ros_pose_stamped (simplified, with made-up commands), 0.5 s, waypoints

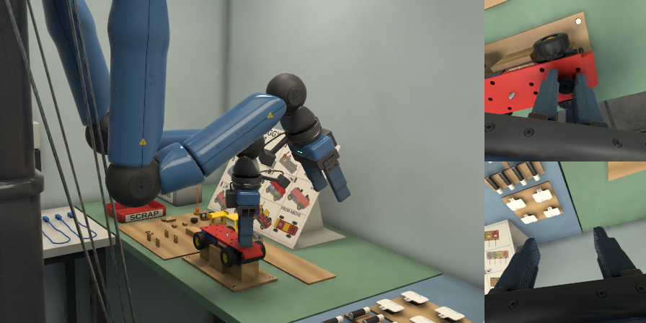R 439 -282 259, 50 -7 -87, 14 99 0, 68. L 386 -66 94, 0 0 -100, -47 -89 0, 21. Base. Camera -414 -1189 595, 56 80 -23, 82 -57 2
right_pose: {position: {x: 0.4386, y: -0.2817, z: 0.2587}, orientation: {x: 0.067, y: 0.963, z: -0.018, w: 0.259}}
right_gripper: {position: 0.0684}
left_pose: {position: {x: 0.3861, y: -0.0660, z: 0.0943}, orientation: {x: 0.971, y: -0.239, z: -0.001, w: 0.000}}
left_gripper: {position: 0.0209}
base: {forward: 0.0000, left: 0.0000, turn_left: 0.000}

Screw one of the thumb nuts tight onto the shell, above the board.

right_pose: {position: {x: 0.4388, y: -0.2816, z: 0.2590}, orientation: {x: 0.067, y: 0.963, z: -0.019, w: 0.259}}
left_pose: {position: {x: 0.3865, y: -0.0652, z: 0.0940}, orientation: {x: 0.969, y: -0.247, z: -0.001, w: 0.000}}
left_gripper: {position: 0.0357}
base: {forward: 0.0000, left: 0.0001, turn_left: 0.000}
